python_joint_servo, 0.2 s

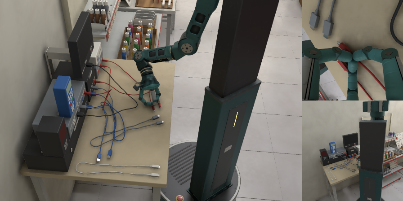R joints -38 7 60 52 -110 52, 154 232 9, -44 12 -89, 86 -24 -45, 3, tips 0 -10 133, 8 5 137, -8 5 137. Torso joints 839. Base. Camera -850 950 1220, 59 -42 -69, -57 -82 1
arm.servo_j([-0.671, 0.114, 1.050, 0.914, -1.919, 0.913])
arm.gripper.move(0.003)
arm.move_thumb(0.000, -0.010, 0.133)
arm.move_index(0.008, 0.005, 0.137)
arm.move_middle(-0.008, 0.005, 0.137)
torso.move(0.839)
base.move(0.000, 0.000, 0.000)

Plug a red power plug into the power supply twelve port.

arm.servo_j([-0.671, 0.092, 1.140, 0.937, -1.959, 0.972])
arm.gripper.move(0.000)
arm.move_thumb(0.000, -0.008, 0.132)
arm.move_index(-0.003, -0.002, 0.128)
arm.move_middle(0.003, -0.002, 0.128)
base.move(0.000, 0.000, -0.001)
